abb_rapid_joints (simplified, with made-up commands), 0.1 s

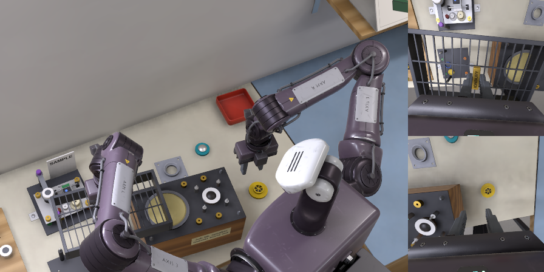R joints 126 50 -118 135 -75 16 16, 347 -183 180, 0 0 -100, -41 -91 0, 40. L joints 138 35 -135 104 -69 33 -54, 485 215 246, 0 0 -100, -41 -91 0, 14. Torso joints 818. Base. Camera -234 713 1802, 38 -44 -82, -69 -72 7
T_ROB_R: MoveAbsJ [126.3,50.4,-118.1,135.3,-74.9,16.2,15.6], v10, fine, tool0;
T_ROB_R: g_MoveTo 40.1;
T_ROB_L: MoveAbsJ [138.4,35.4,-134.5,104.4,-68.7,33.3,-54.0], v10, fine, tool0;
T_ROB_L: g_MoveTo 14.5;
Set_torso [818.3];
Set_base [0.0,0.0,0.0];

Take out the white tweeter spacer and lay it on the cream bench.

T_ROB_R: MoveAbsJ [129.2,40.3,-116.4,132.3,-70.6,21.8,22.9], v500, fine, tool0;
T_ROB_R: g_MoveTo 53.1;
T_ROB_L: MoveAbsJ [138.6,35.4,-134.5,104.4,-68.9,33.5,-54.1], v10, fine, tool0;
T_ROB_L: g_MoveTo 0.0;
Set_torso [817.4];
Set_base [0.1,0.1,0.0];
